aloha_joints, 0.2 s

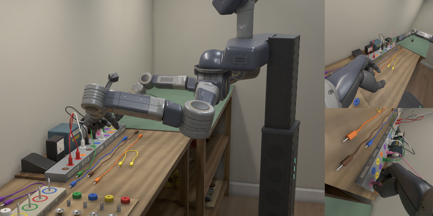R joints 34 67 -64 44 92 -56 -112, 714 -237 63, 63 -8 -77, 0 99 -11, 0, tips 19 37 124, 16 57 126, 7 45 63, -10 43 55, -22 42 50. L joints 96 82 -76 74 135 -94 -21, 360 423 241, -24 -66 -71, -94 34 0, 14, tips 15 -26 124, 15 -67 125, 7 -44 74, -10 -40 66, -21 -39 59. Torso joints 591. Base. Camera -433 1780 681, 40 -89 -24, -91 -41 0
[1.677, 1.440, -1.330, 1.285, 2.348, -1.642, -0.366, 0.15, 0.015, -0.026, 0.124, 0.015, -0.067, 0.125, 0.007, -0.044, 0.074, -0.010, -0.040, 0.066, -0.021, -0.039, 0.059, 0.592, 1.164, -1.125, 0.773, 1.604, -0.981, -1.954, 0.00, 0.019, 0.037, 0.124, 0.016, 0.057, 0.126, 0.007, 0.045, 0.063, -0.010, 0.043, 0.055, -0.022, 0.042, 0.050, 0.591, 0.000, 0.000, 0.000]

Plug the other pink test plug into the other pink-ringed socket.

[1.678, 1.442, -1.328, 1.288, 2.350, -1.642, -0.362, 0.14, 0.016, -0.027, 0.124, 0.015, -0.067, 0.125, 0.007, -0.044, 0.073, -0.010, -0.040, 0.066, -0.021, -0.039, 0.059, 0.553, 1.208, -1.156, 0.683, 1.636, -1.025, -1.936, 0.00, 0.023, 0.080, 0.097, 0.027, 0.011, 0.092, 0.007, 0.045, 0.062, -0.010, 0.043, 0.055, -0.022, 0.043, 0.050, 0.590, 0.000, 0.000, 0.000]
